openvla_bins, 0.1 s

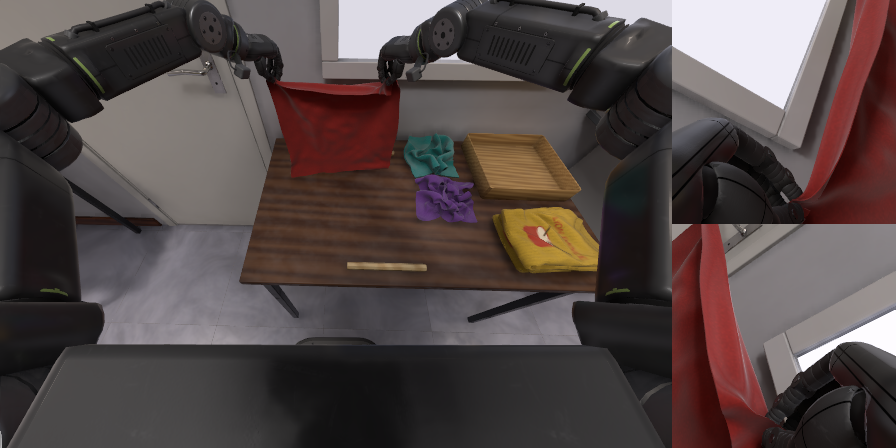R 126 -355 553, 1 17 99, -69 -71 13, 0, tips 13 35 103, 18 47 105, 3 45 105, -10 41 102, -23 42 92. L -155 -364 557, 1 17 98, -69 72 -12, 0, tips 12 -36 103, 18 -48 105, 3 -46 105, -10 -42 102, -23 -44 92. Base. Head 0 58. Camera 1368, 0 -53 -85

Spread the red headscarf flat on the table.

128 122 129 130 128 128 0 128 128 128 128 128 128 128 128 128 128 128 128 128 128 128 128 122 129 130 128 128 0 128 128 128 128 128 128 128 128 128 128 128 128 128 128 128 128 128 128 128 128
